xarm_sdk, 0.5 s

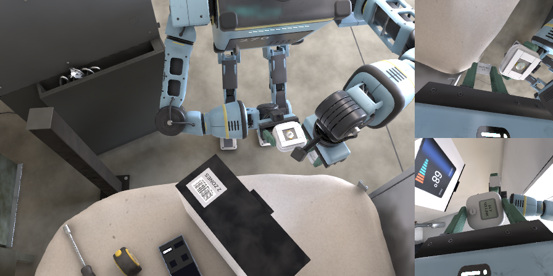R 483 -23 102, 70 6 71, -10 99 2, 77. L 552 19 137, 1 1 -100, -96 -28 -1, 30. Camera 828 -241 919, -41 1 -91, 10 99 -4
right.set_servo_cartesian([483.0, -23.4, 101.7, 1.7, 44.6, 6.9])
right.set_gripper_position(597)
left.set_servo_cartesian([552.1, 19.1, 136.9, -179.4, 0.4, -73.6])
left.set_gripper_position(231)

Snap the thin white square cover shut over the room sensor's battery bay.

right.set_servo_cartesian([483.1, -23.3, 101.7, 1.7, 44.6, 6.9])
right.set_gripper_position(521)
left.set_servo_cartesian([484.9, -21.7, 148.1, -179.8, 0.4, -82.7])
left.set_gripper_position(198)
